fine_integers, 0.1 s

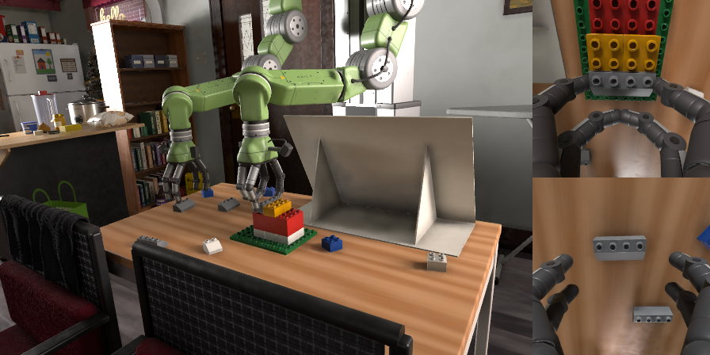R 476 -138 53, 0 0 -100, -87 -49 0, 99, tips 19 -57 147, 18 57 147, -18 58 146, -18 -58 146. L 397 156 86, 0 0 -100, 93 37 0, 56, tips 18 37 145, 18 -36 146, -18 -5 139, -18 5 139. Base. Camera 795 893 358, -48 -84 -25, -86 50 -6
47646,-13822,5305,-27122,15827,-45,9854,1860,-5733,14697,1842,5720,14676,-1842,5795,14639,-1842,-5761,14642,39702,15566,8610,17614,25993,-7,5632,1806,3656,14545,1842,-3577,14579,-1842,-493,13916,-1842,510,13894,0,0,0

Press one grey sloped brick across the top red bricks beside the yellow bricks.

47608,-13843,5299,-27133,15800,-46,9898,1858,-5722,14690,1842,5755,14671,-1842,5803,14631,-1842,-5714,14715,39437,15621,7385,17646,26042,-183,4157,1819,-118,13247,1842,1772,12151,-1842,1503,12626,-1842,-1453,12734,2,14,-1
